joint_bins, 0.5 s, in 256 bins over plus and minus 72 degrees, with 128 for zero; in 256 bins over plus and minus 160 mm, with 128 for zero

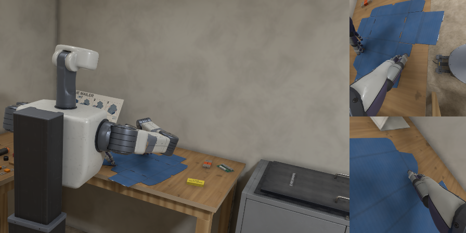R joints 72 16 -76 59 60 -69 33, 689 -77 865, -25 -2 -97, 95 19 -25, 28, tips 55 104 75, 26 140 101, 4 154 101, -17 145 97, -40 120 89. L joints 77 35 -88 101 78 -74 8, 490 96 884, -24 35 -91, -47 78 42, 30, tips 55 -104 74, 26 -144 96, 6 -154 101, -17 -145 98, -40 -123 85. Torso joints 690. Base. Camera -1101 -705 1630, 94 24 -26, 27 -96 10

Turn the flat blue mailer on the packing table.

126 148 127 154 134 122 125 74 128 128 128 129 129 127 128 126 129 128 128 128 128 128 128 127 138 129 130 129 128 125 78 128 128 128 128 128 128 127 129 129 128 128 128 128 128 128 129 128 128 128
